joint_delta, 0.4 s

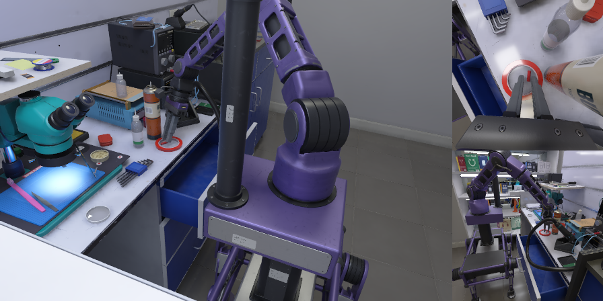R joints -34 53 32 94 -8 40 91, 243 487 775, -30 16 -94, 49 87 0, 16. Torso joints 66. Camera -591 -22 1333, 80 28 -53, 36 -93 6

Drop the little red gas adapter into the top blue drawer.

R496510495499498490499500
